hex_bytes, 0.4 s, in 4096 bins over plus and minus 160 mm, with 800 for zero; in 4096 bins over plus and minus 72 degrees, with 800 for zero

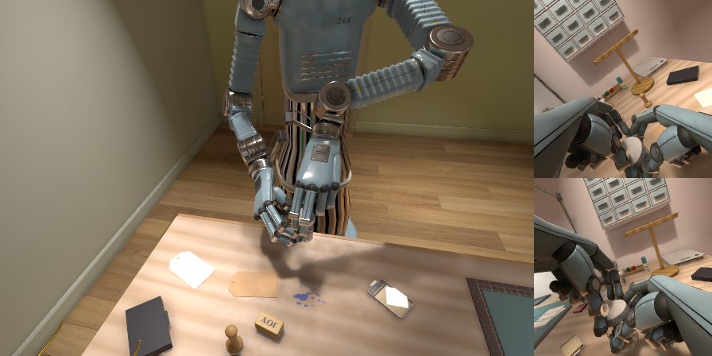R 49 489 478, 82 50 -28, -31 -1 -95, 38, tips 15 64 127, 27 118 128, 7 119 128, -10 64 58, -22 62 51. L 57 448 471, -4 100 4, 27 -3 96, 60, tips 16 -52 128, 26 -127 127, 7 -131 126, -9 -62 67, -21 -61 59. Camera 591, -3 60 80, 100 5 0

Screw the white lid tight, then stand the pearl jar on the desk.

7FB8027F9800800800C9880080080080080080080080080080080080080080080081080885580981D6008208017DF80080084980D80183C80D8007FA816806805815
